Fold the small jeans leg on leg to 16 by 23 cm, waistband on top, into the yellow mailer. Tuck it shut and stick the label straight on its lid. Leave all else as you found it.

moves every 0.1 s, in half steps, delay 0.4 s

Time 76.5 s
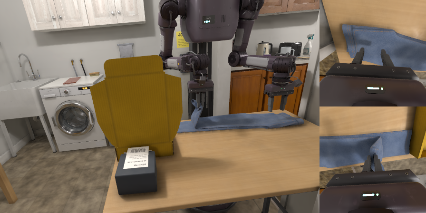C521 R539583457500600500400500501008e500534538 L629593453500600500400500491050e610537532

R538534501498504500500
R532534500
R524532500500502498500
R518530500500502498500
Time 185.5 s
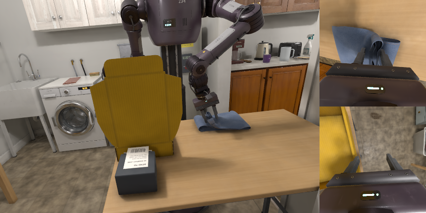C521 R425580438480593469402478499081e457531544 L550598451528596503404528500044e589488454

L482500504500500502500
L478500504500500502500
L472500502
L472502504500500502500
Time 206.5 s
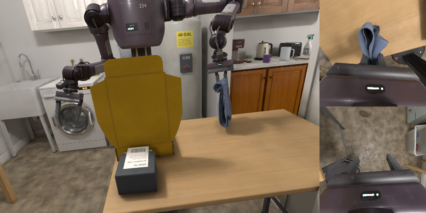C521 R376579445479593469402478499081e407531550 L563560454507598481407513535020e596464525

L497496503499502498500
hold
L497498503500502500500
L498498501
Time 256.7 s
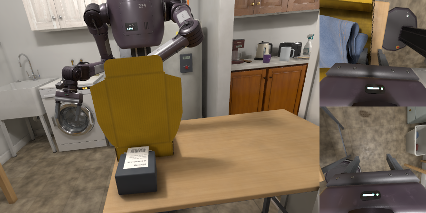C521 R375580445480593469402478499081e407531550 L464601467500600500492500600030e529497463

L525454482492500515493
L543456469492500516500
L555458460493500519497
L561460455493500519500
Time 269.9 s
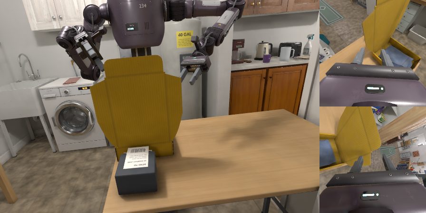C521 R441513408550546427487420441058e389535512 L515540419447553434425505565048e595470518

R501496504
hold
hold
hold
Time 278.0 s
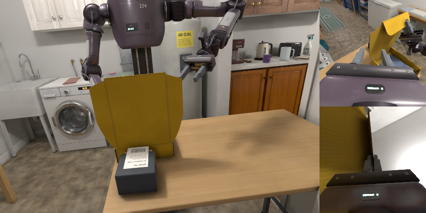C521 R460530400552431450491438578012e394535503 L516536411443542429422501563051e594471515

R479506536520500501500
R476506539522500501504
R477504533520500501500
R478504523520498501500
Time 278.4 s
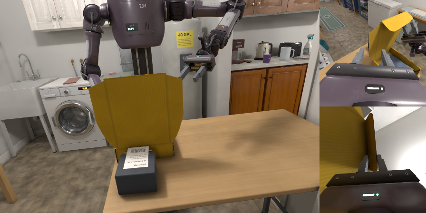C521 R458531404552433447492434575031e392535507 L515536411443542429422501563051e594471515

R477504511526496496500
R477504501529496491500
R474504496530496487500
R474504496532494487503
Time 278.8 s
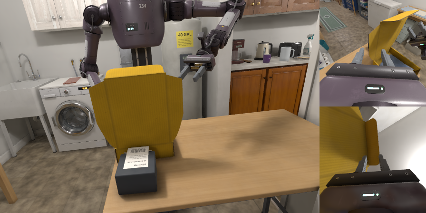C521 R454533411553443437492423563036e384534520 L515535411443542429422501563051e594471515

R474504496532494487500e496494526
R472504495532494487504e494494523
R470504495532494487500e491492518
R470504495532494489505
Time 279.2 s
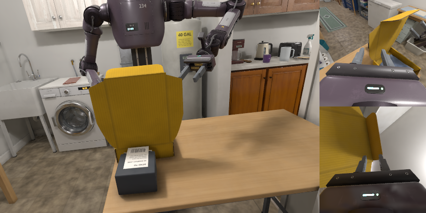C521 R449534410552455427485411544036e381532527 L515536411443542429422501563051e594471515

R472502495530494489500
R472504495530494487506
R473504493532494487500
R474504496532494489500
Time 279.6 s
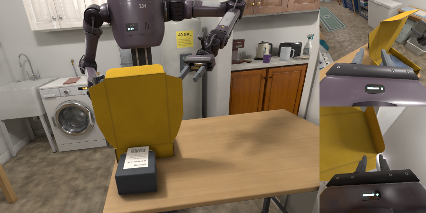C521 R443535409552469420475405520036e379530533 L515535411443542429422501563051e594471515

R476502496532494489500
R479504495532494487500
R479506495532494487500
R481504495530494489503
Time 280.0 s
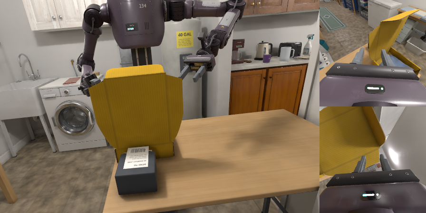C521 R437536407554484417466406495042e375528535 L515536411443542429422501563051e594471515

R484504496532494489500
R486502497532494487500
R487500495532496487500
R487500495532494489500
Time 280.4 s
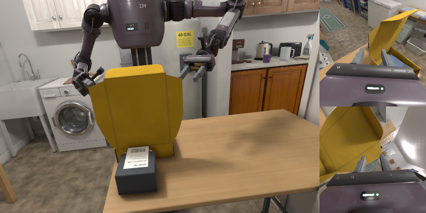C521 R433537406557499418458414471042e371525535 L515536411443542429422501563051e594471515

R487500493532494489500
R488500491532494487500
R490498489530494487500
R490498489530494487500
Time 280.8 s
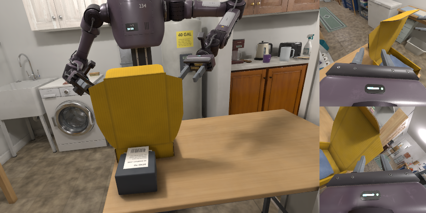C521 R430538404561514422452428450045e366523532 L515536411443542429422501563051e594471515

R490498489532494489500
R492496490532494489500
R492496490532494487500
R492496490532492487500
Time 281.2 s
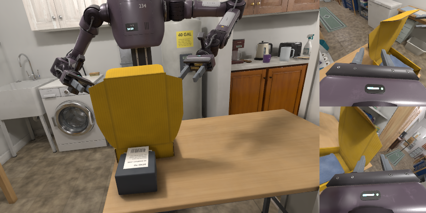C521 R428538402566525430449446433045e362521525 L515536411443542429422501563051e594471515

R495494488532492489500
R495494486532494489500
R497494487532494487500
R497492489530494489500
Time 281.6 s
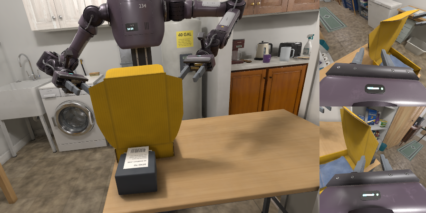C521 R426538399572535440449469420045e359519515 L515536411443542429422501563051e594471515

R500494494518496494500
hold
hold
hold
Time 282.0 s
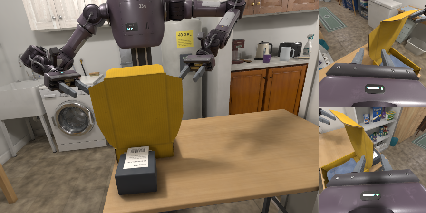C521 R425537396578541453451495413045e358516503 L515536411443542429422501563051e594471515

hold
hold
hold
hold
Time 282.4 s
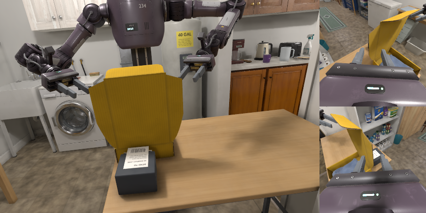C521 R425537395579542457452500412045e358515499 L515536411443542429422501563051e594471515

hold
R515510491 L491510479500504500497
R525522482500500500497 L480524456500508500500e483510436
R529526476 L478528449502510500500
R526524478 L480524456500510500500
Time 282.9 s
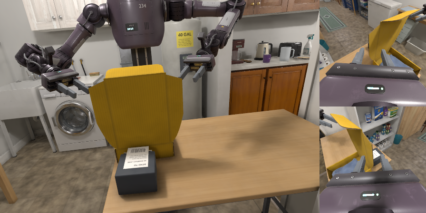C521 R425537395579542456452500412045e358515499 L515536411443542429422501563051e594471515

R524520487 L480522466500510500495
R520514495 L482518475500510500494
R517512498 L484516482500510500500
R517510496 L485512484500510500500
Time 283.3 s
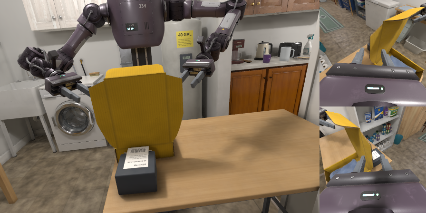C521 R429540391580542457452500412045e361516495 L512540403439542433426500567050e591473505

R515508498 L486508488500510500500
R513504499500500498490 L487504493500510500490
R509502504500504500500 L489500501500502500500
R506500510500508500492 L492498508500494500492
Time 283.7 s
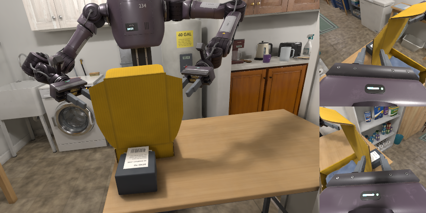C521 R434545388579542457452500412042e364518492 L508545396434542438431500573042e587476497

R504498517500508500500 L494498515500490500500
R503496519498508500492 L496498517500490500492
R503498519500510500500 L493498519500492500500
R507500520500510500495 L489500518500490500494
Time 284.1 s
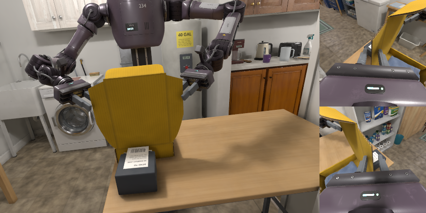C521 R437546388579542456451500413032e366519492 L505546394431542442436500576032e585477493

R510500519500518500500 L485500517500482500500
R514500520500524500496 L484500517500474500496
R517500521500528498500 L479500517500472500500
R517500521500530498497 L479502517500472500497
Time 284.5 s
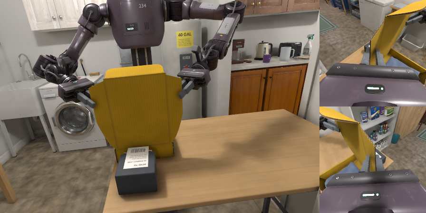C521 R437546391576542450445500416016e365521498 L504546397435542437430500572017e586477496

R518500519500528500500 L478502515500472500500e487518484
R513502514500530500500 L483502510500470500500e484518480
R512502509500526500500e539522534 L484502508500474500503
hold
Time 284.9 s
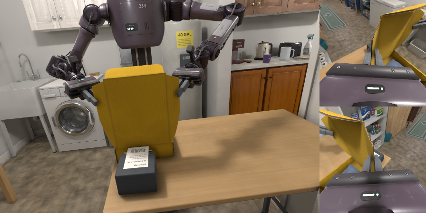C521 R438546394566542437431500428010e367525509 L503546400448542426418500558010e587479498

hold
hold
R500500502500500500500 L500500502500500500500
hold
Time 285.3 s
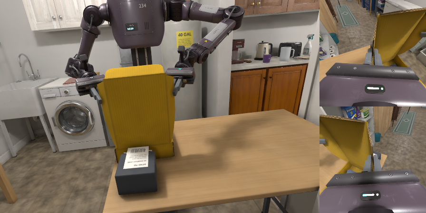C521 R440546397551542425417500444006e374529519 L500546403465542416408500539005e585483496

hold
hold
hold
R503500503500510500500 L491500504500492500500
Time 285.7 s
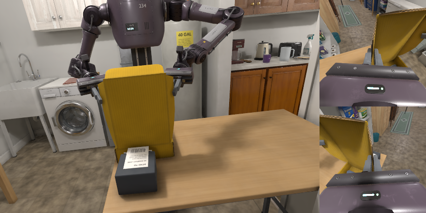C521 R440546397549542424416500446006e374530519 L500546403466542416407500537008e585483496

R507500504500518500500 L489500503500482500500
R509500504500522500500 L486500505500478500500
R509500504500524500500 L486500505500478500500
R509500504500524500500 L486502505500478500500
R509500504500522502500 L487502503500478500500
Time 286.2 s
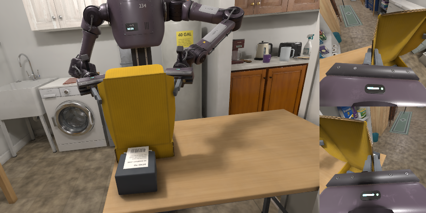C521 R440546397547542422414500448007e375530520 L500546402469542415406500534008e584484495

R509500504500522500500 L486502505502478499500e467520467
R507500504500522500500 L486502505502476499500e462518462
R507502504500524500500 L486502505500476498500
R507502504500522500500 L488502505500480500500
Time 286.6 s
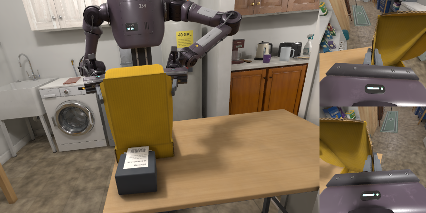C521 R441546398533542415407500464006e382533525 L499545403484541410402500518008e580489491

R505502503500514500500 L491502504500488500500
R503502503
hold
hold
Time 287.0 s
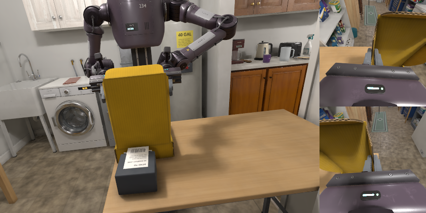C521 R443546399517542411402500481007e390535526 L497546403500542409400500500008e573493484

R510502502500496500507 L489502503500504500505
R516502504500492500513 L483502502500508500512
R520502503500490502500 L481502503500510500500
R518502502500490502520 L483500504500510500518
